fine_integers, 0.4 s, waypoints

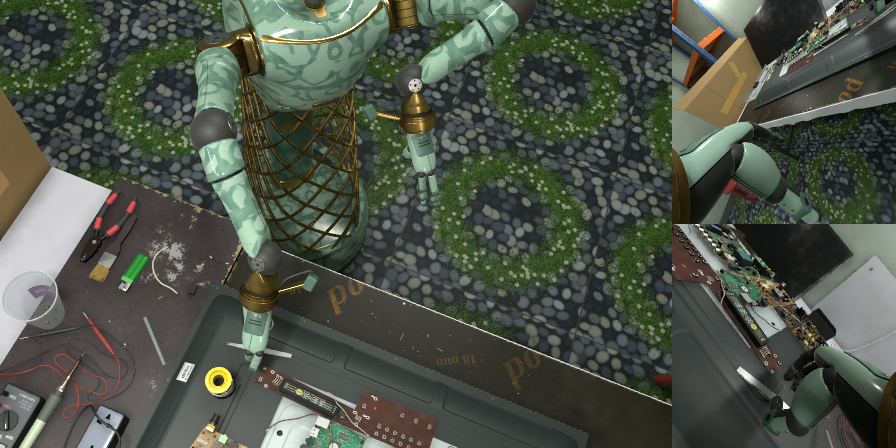R 546 -297 62, 0 0 -100, 80 -61 0, 14, tips 14 20 90, 14 58 91, 5 37 62. L 366 81 122, 0 0 -100, -100 0 0, 81, tips 13 10 103, 18 -89 104, 3 -89 105. Camera 880 -353 1244, -39 21 -90, 39 92 5
54600,-29714,6159,28105,13937,7,1447,1422,2045,9033,1432,5833,9116,533,3672,6207,36563,8093,12187,22218,-22210,-46,8060,1269,1029,10332,1784,-8900,10427,347,-8949,10526

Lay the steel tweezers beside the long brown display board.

51737,-28166,12791,28102,13948,-14,1453,1433,2055,9010,1400,5800,9109,534,3677,6244,36543,8107,12196,22212,-22202,-29,8060,1268,1029,10332,1784,-8900,10427,347,-8949,10526
